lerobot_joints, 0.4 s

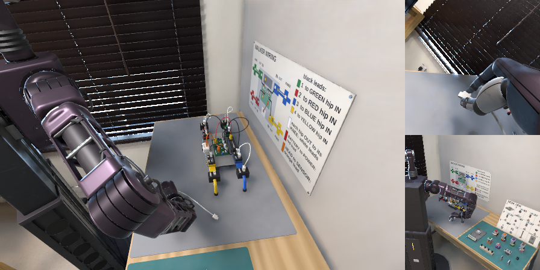R joints -1 76 -64 93 -5 55 23, 208 -240 57, 13 56 -82, 10 81 57, 3, tips 14 28 104, 13 49 106, 5 38 52, -9 36 47, -18 35 43. Torso joints 714. Base. Camera 69 -692 646, 50 63 -60, 74 -67 -8
{"j1.pos": -1.5, "j2.pos": 76.5, "j3.pos": -64.1, "j4.pos": 92.7, "j5.pos": -5.1, "j6.pos": 54.6, "j7.pos": 23.4, "grip.pos": 4, "thumb_x.pos": 14.0, "thumb_y.pos": 27.5, "thumb_z.pos": 104.2, "index_x.pos": 13.2, "index_y.pos": 48.5, "index_z.pos": 106.0, "middle_x.pos": 5.5, "middle_y.pos": 37.6, "middle_z.pos": 52.5, "ring_x.pos": -8.9, "ring_y.pos": 35.7, "ring_z.pos": 47.2, "little_x.pos": -18.3, "little_y.pos": 34.8, "little_z.pos": 42.7, "t1.pos": 713.8, "forward.pos": 0.0, "left.pos": 0.0, "turn_left.pos": 0.0}

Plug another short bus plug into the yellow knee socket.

{"j1.pos": 5.4, "j2.pos": 76.6, "j3.pos": -62.6, "j4.pos": 94.7, "j5.pos": -17.0, "j6.pos": 56.4, "j7.pos": 22.7, "grip.pos": 0, "thumb_x.pos": 14.0, "thumb_y.pos": 37.6, "thumb_z.pos": 101.2, "index_x.pos": 15.1, "index_y.pos": 38.7, "index_z.pos": 102.1, "middle_x.pos": 5.5, "middle_y.pos": 37.6, "middle_z.pos": 52.4, "ring_x.pos": -8.9, "ring_y.pos": 36.4, "ring_z.pos": 46.4, "little_x.pos": -17.7, "little_y.pos": 34.0, "little_z.pos": 43.4, "t1.pos": 713.9, "forward.pos": -0.2, "left.pos": 0.0, "turn_left.pos": 0.0}
